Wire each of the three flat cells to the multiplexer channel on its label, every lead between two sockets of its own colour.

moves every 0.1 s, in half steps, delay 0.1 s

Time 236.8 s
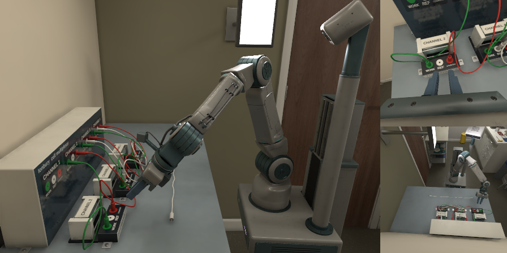C519 R460608411435576503507502600020e552527470

R530486505500462494500
R530486507502462494500
R530488509502462494500
R530490511502462494500
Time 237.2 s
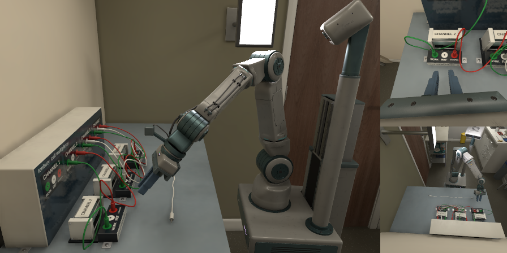C519 R467604413440578486479502598020e562523476

R527490515502462494500
R525494517504462496500
R519500521504460496500
R511506524504460496500
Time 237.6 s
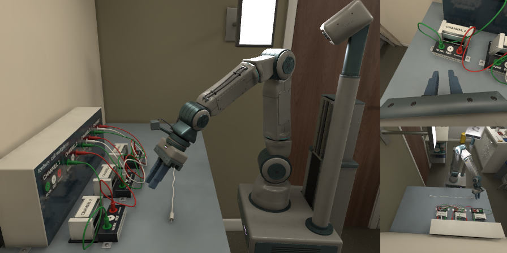C519 R472602416448581471453501588020e571522478

R507510526502460496500
R511512526502462496500
R517514521504462496500
R521518521506460496500
